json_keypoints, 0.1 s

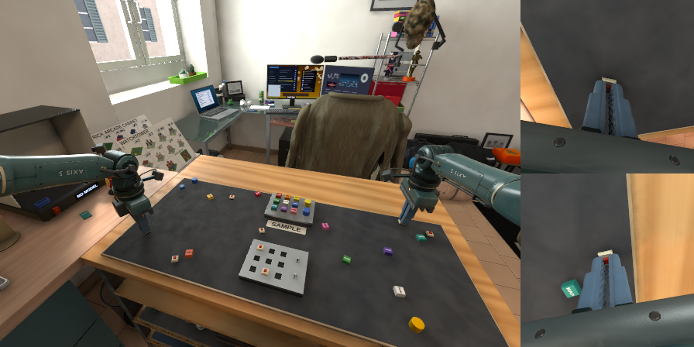R 609 -422 34, -1 0 -100, 98 -18 -1, 6. L 546 354 34, -1 1 -100, -66 -75 0, 6. Base. Camera 119 3 495, 84 3 -53, 3 -100 0
{"right": {"points": [609.4, -422.5, 153.7, 595.8, -420.1, 33.8, 621.3, -424.9, 33.7]}, "left": {"points": [546.6, 352.8, 153.9, 537.3, 343.9, 33.9, 554.3, 363.3, 33.9]}, "base": [0.0, 0.0, 0.000]}

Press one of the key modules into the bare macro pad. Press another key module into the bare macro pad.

{"right": {"points": [609.3, -422.4, 153.6, 598.6, -420.6, 33.7, 618.3, -424.3, 33.6]}, "left": {"points": [546.4, 353.0, 153.8, 539.1, 346.1, 33.8, 552.3, 361.2, 33.8]}, "base": [0.1, 0.2, 0.000]}
